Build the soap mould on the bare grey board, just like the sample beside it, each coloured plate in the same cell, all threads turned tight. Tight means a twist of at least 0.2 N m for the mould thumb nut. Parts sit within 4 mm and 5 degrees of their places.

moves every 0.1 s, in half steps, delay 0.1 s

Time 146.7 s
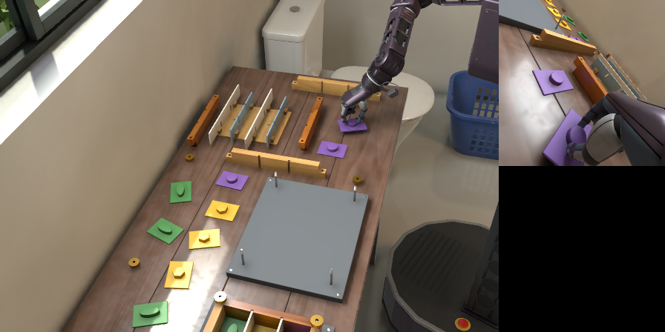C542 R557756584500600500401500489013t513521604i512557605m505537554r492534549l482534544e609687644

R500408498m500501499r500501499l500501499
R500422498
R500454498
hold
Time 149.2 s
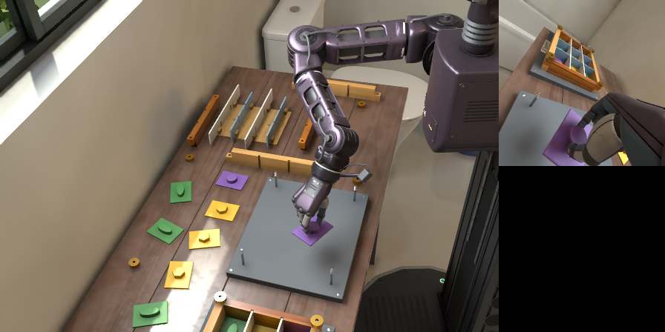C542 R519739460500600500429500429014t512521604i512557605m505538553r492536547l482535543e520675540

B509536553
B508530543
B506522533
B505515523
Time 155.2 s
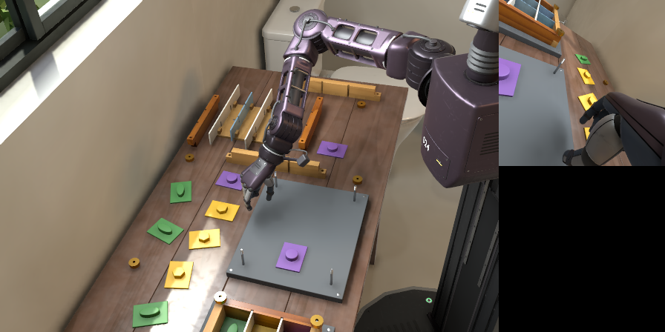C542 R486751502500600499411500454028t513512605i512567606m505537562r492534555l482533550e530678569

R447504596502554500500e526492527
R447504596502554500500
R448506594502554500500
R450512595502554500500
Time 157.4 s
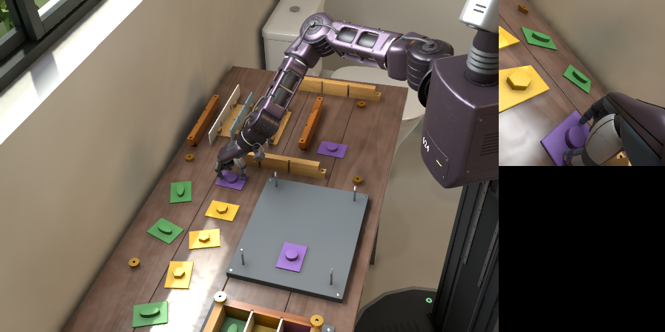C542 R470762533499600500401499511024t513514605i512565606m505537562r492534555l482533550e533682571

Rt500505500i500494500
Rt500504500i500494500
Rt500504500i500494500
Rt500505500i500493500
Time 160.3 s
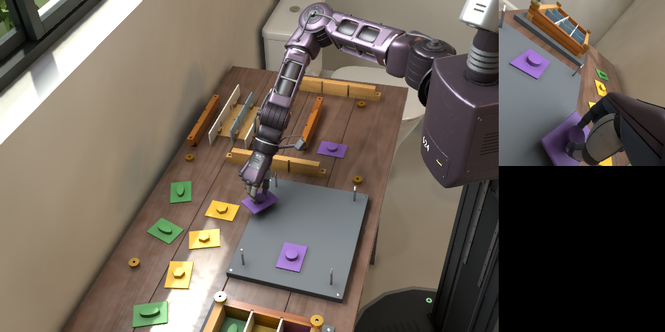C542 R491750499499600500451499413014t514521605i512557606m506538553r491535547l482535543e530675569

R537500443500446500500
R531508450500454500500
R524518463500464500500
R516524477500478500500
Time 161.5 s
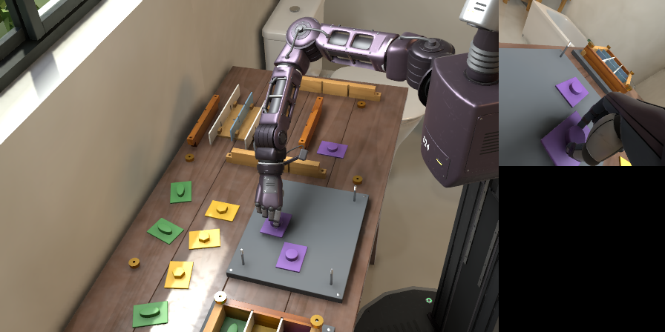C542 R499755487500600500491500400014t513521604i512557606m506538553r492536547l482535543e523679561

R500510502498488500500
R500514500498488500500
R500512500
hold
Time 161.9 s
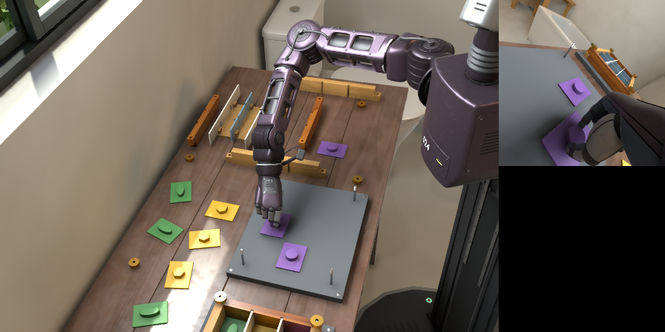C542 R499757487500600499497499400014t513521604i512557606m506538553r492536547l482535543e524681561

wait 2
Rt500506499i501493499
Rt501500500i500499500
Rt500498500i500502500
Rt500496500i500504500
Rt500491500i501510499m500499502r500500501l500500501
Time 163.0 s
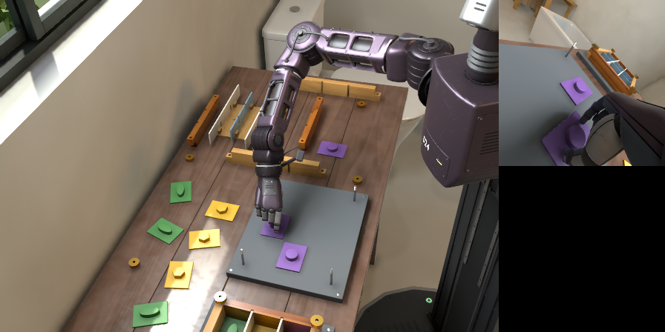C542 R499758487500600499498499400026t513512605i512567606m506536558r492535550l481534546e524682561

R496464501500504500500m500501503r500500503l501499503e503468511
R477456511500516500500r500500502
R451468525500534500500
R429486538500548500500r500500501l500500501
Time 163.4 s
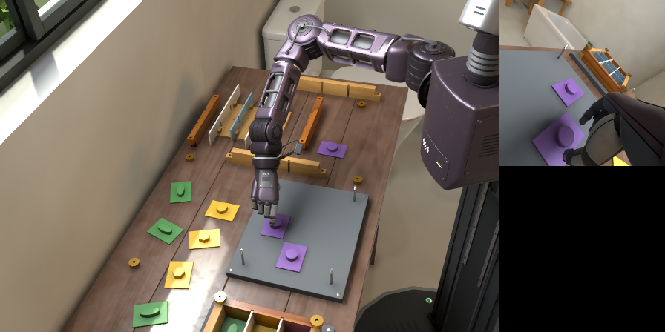C542 R494751489500600499486499401025t513513605i513566605m506537562r492534554l482533549e525677563

R420500542502554500500r500500501
R420506540502556500500
R420508540502556500500r500499501
R418510540500556500500
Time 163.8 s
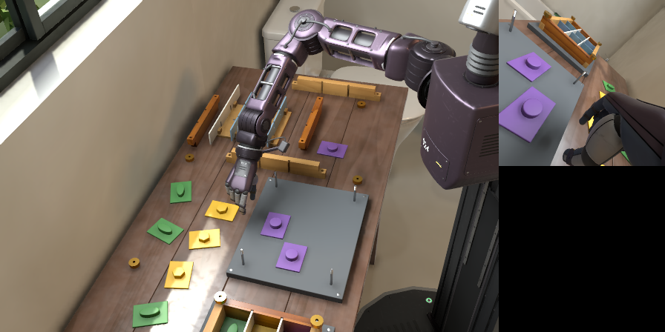C542 R478751498500600499450499413025t513513605i513566605m506537562r492534555l482533550e525675563

R420514540500556500500
R434524533502546500500
R458538521502530500500
R482536508502514500500
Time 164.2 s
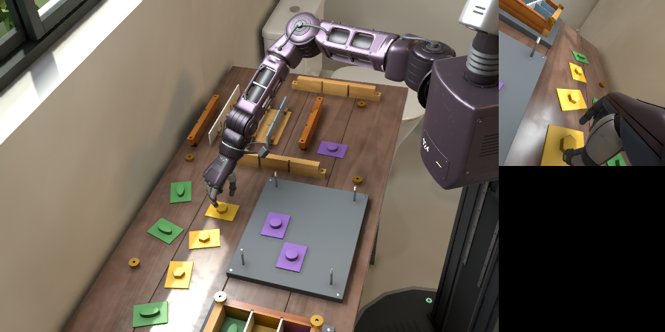C542 R465754505500600500428500431025t513513605i513566605m506537562r492534555l482533550e523675560

R495522503
R500506500
hold
hold
R504512499
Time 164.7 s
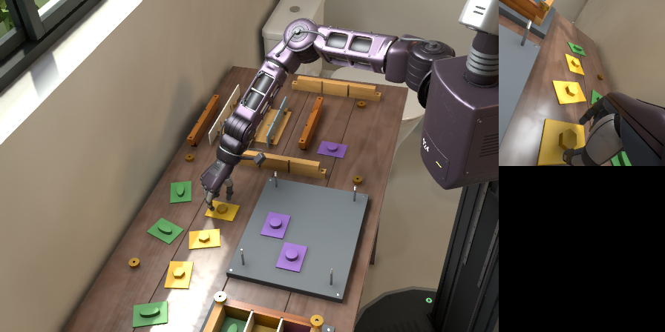C542 R464758506500600500425500434025t513513605i513566605m506537562r492534555l482533550e521678558

R506522499
R504524499
R502518499
hold
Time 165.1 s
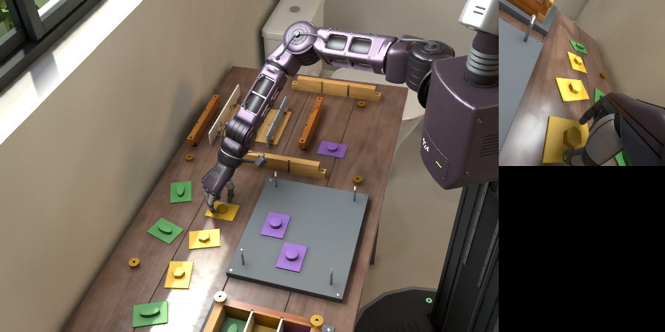C542 R464761506500600500425500434025t513513605i513566605m506537562r492534555l482533550e521680558

hold
hold
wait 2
Rt500505500i500495500
hold
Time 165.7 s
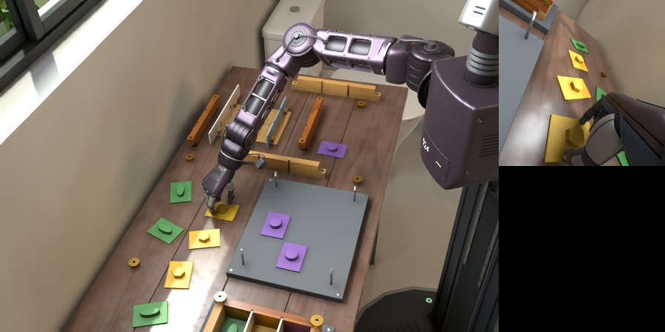C542 R464762506500600500425500434024t513514605i513565605m506537562r492534555l482533550e521681558

Rt500505500i500495500
Rt500505500i500495500
Rt500504500i500495500
Rt500505500i500495500
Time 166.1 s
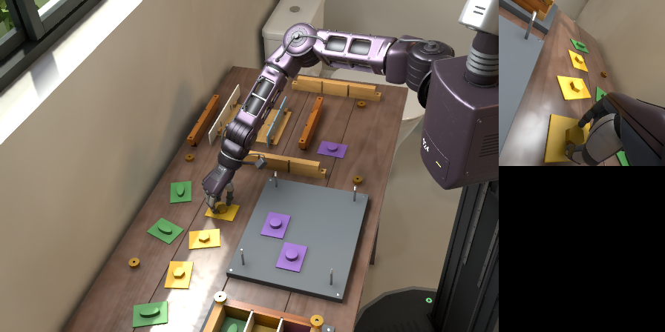C542 R464762506500600500425500434016t513519605i513559605m506537562r492534555l482533550e521681558

Rt499505500i500495500
Rt500503500i500499500
Rt500504499i501495499
Rt501509497i502491497m500500498r500500498l500500498
Rt501510497i502489497m500500497l501500498
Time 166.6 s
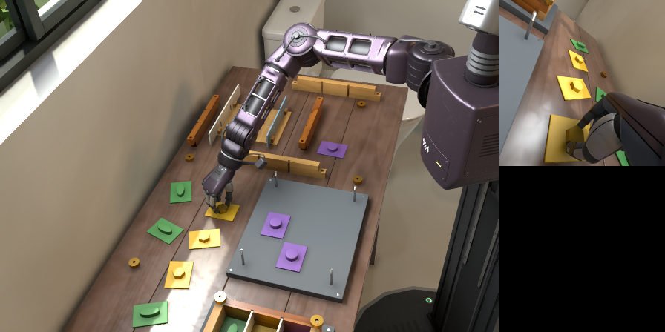C542 R464762506500600500425500434012t513522605i513556606m506537562r492534555l482533550e521681558

Rt501511497i501489497r500500497
Rm500500497l501500498
Rr500500498
Rm500500497r500500498l500500498
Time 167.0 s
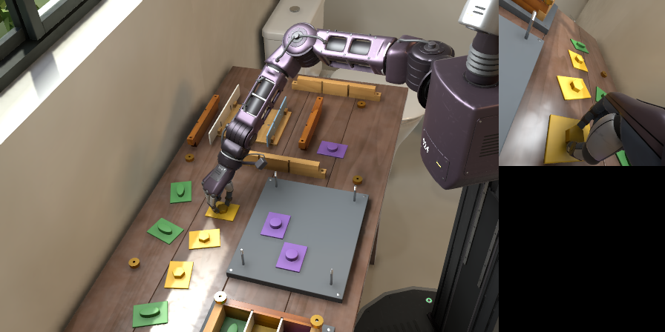C542 R464762506500600500425500434011t513523604i513555605m506537559r492534553l483533548e521681558

hold
Rm500500497r500500498l500500498
R503498497
R507480498500496500500m500500498r500500498l500501498
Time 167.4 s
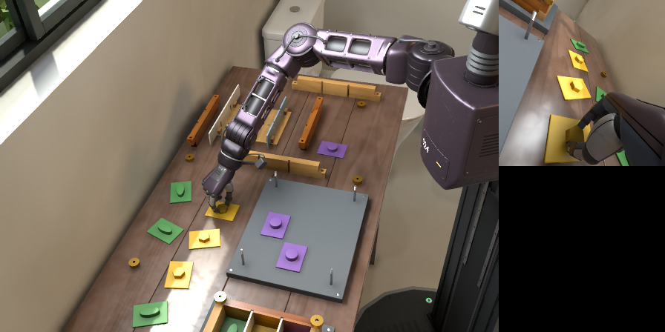C542 R464762506500600500425500434011t513523604i513555605m506537555r492533550l482533545e521681558

R517460498500488500500
R540456497500470500500m500501498r500501498
R565466495500452500500
R578478494500440500500
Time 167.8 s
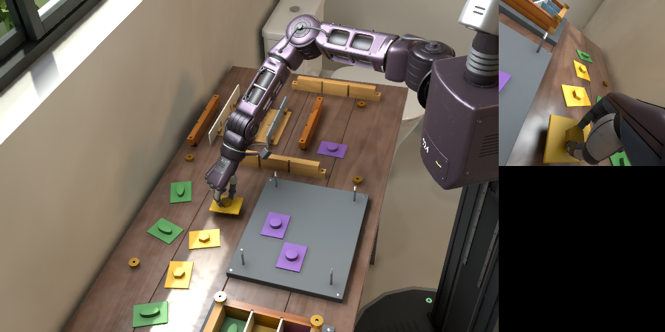C542 R469755505500600500435500424011t513523604i513555605m506538553r492534548l482534544e523677561

R582484493500436500500
R582490491498434500500
R582492491498434500500
R582492493500436500500
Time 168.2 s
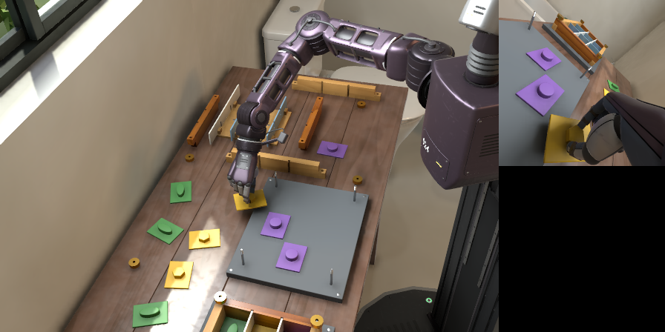C542 R485752504500600500472500404011t513523604i512555605m506538552r492534548l482534544e529679569

R584490494500434500500e517496516
R581490495500436498500e508492508
R582492493500436498500
R582494493500436498500
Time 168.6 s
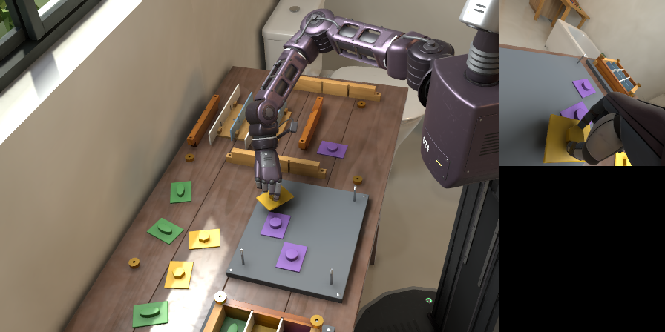C542 R500750503499600500516500401011t513523604i512555605m506538552r492534548l482534544e533680572

R580494493500436498500
R574504493500440500500
R567516494500446500500
R548528495500464498500
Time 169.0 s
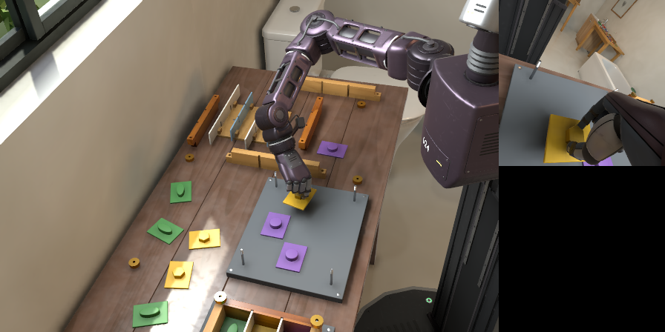C542 R516749502499600499555500417011t513523604i512555605m506538552r492534548l482534544e533680571

R527532498502480499500
R511528499e494504492
R502520499500498500500e495498495
R500512498
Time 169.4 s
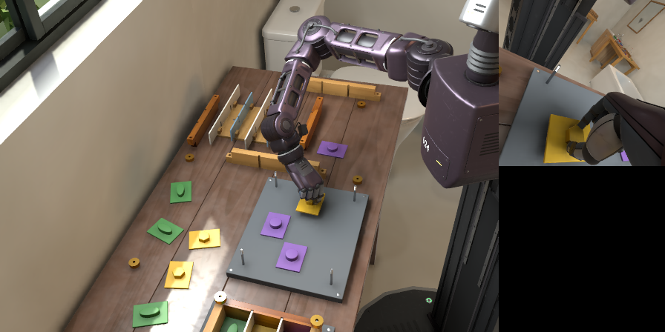C542 R521754502500600500566500425011t513523604i512555605m506538552r492534548l482534544e531683569

R500508498
hold
hold
hold
R500506498500498500500
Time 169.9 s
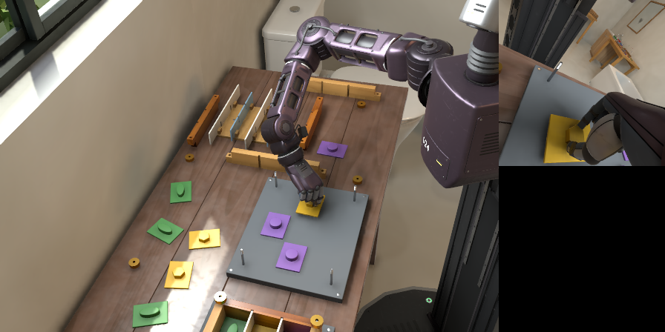C542 R521756502500600500566500425011t513523604i512555605m506538552r492534548l482534544e530683569

R499512498500496498500
R499514498
R499510498
hold
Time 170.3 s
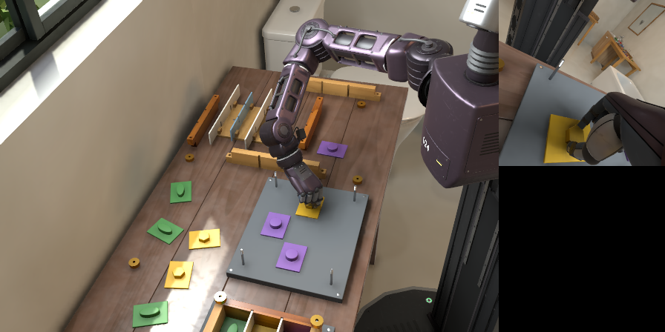C542 R520757502501600500567499426011t513523604i512555605m506538552r492534548l482534544e530684568

hold
Rt501508498i501492498r500501499l500501499
Rt500503499i500497499r500501500l500501500
Rt500499500i500501500r500499500l500500501
Rt500497500i500503500r500499500l500499501
Rt500495500i500505500
Rt500491500i500509500m500499504r500500503l500500501
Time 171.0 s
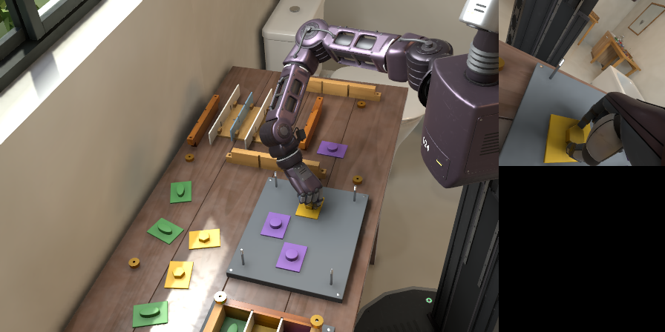C542 R520758502501600500567499426016t513520604i512558605m506538552r492534548l482534544e530684568

Rt500494500i500507500m500498506r500499503l500500503
Rm500499507r500500506
Rm499500505l500500501
Rm499500504l501499503
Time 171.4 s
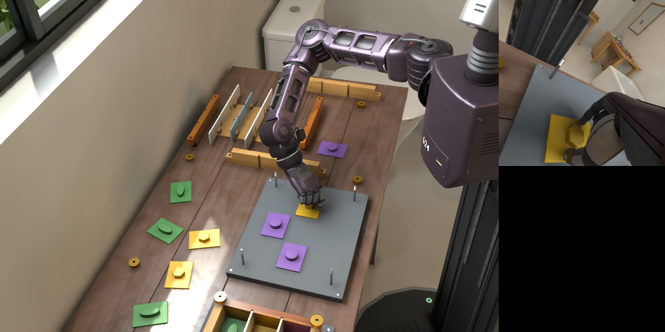C542 R520758502501600500567499426024t513514604i512565605m506536559r492533552l482534547e530684568

R500498498r499500502
R497478497500502500500l500500501
R488456491500508500500l500500501
R463456474500526500500l500500501
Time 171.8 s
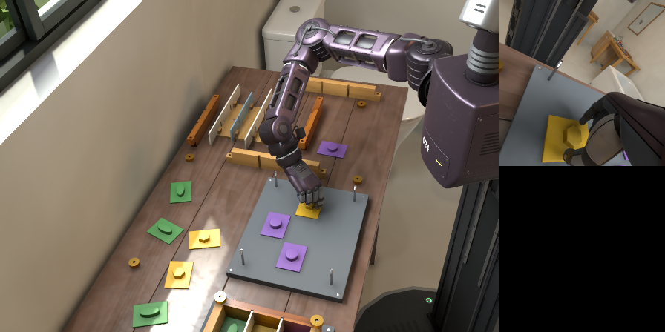C542 R519753501501600500566499425025t513513604i512565605m505536562r491533555l482533549e530683568

R436472459500544500500
R418490449500556500500e477490476
R414498448500558500500e474490471
R414502446500560502500e475492469
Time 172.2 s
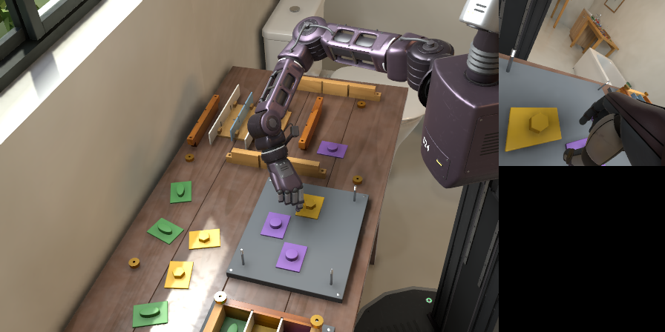C542 R507750494501600500542499409025t513513604i512565605m505536562r491533555l482533550e527681566

R414504446500560502500e474494465
R414504448500558502500e468490455
R414506448500558502500
R416504448501558502500
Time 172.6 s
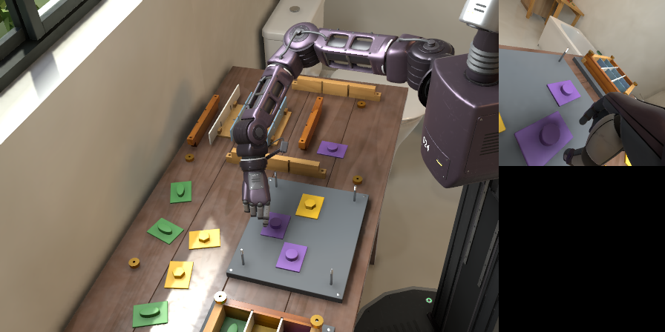C542 R487750483501600499498499400025t513513604i512565605m505536562r491533555l482533550e520680555

R414504446501560502500
R414504446500560502500e464472427
R416504446500558502500e466464420
R414504448500558502500
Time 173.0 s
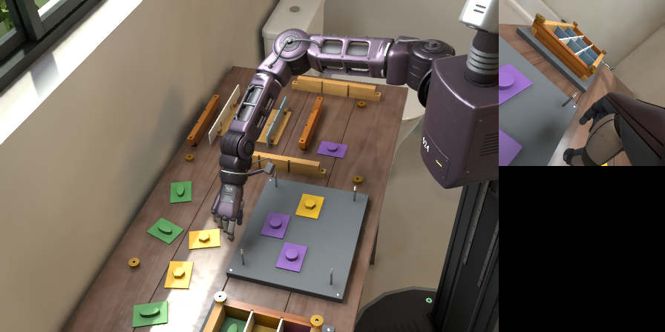C542 R472751474501600499463500407025t513513604i512566605m505536562r491533555l482533550e514678546

R414504448502558500500
R414504448502560500500
R412504446501560502500
R414508448501558502500
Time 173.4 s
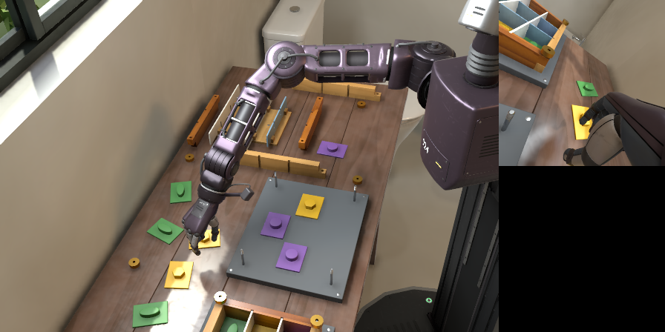C542 R455751464501600500430501428025t513513604i512566605m505536562r491533555l482533550e509674526

R417516451501554502500e507568405
R443530465501540502500e514578427
R467546484502526500500
R487536493
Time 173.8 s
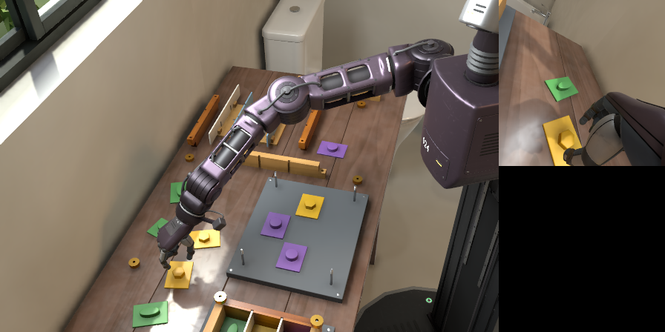C542 R441755456501600500411501454025t513513604i512566605m505536562r491533555l482533550e510685508

hold
hold
hold
R500512500500502502500
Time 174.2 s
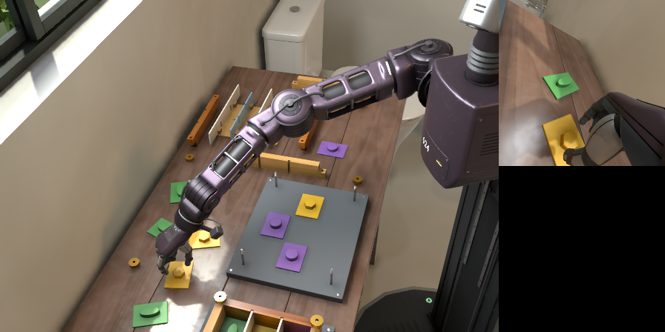C542 R440758456500600500410500456025t513513604i512566605m505536562r491533555l482533550e511690503

R500522502
R501526502
R500520500
hold
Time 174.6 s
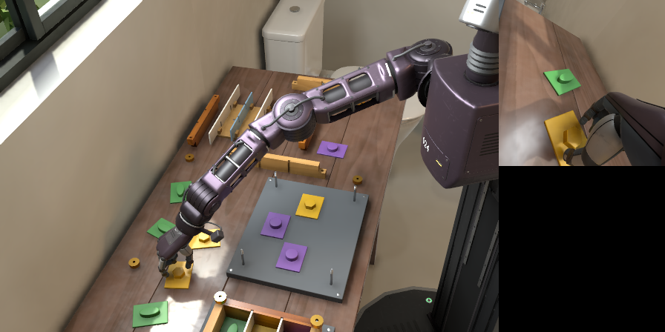C542 R440761456500600500410500457025t513513604i512566605m505536562r491533555l482533550e512693502

hold
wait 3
Rt500505500i500495500
hold
Rt500505500i500495500
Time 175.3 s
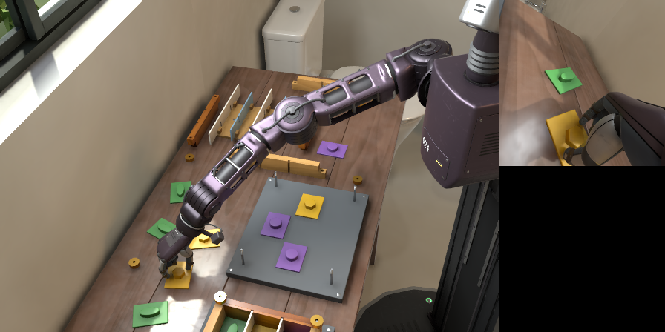C542 R440762456500600500410500457021t513516604i512563605m505536562r491533555l482533550e513694501

Rt500504500i500495500
Rt500504500i500495500
Rt500504500i500495500
Rt500504500i500495500
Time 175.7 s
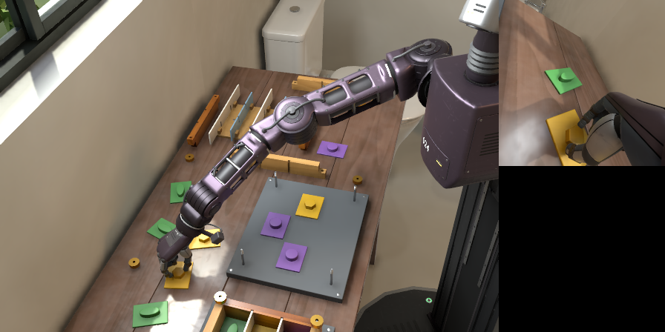C542 R440762456500600500410500457013t513521605i513557606m505536562r491533555l482533550e512694501

Rt500504500i500495500
Rt500503499i501496499
Rt500507498i501492498m500500499r500501498l500500499
Rt501510497i502490497m500500497r500500497l501500498
hold
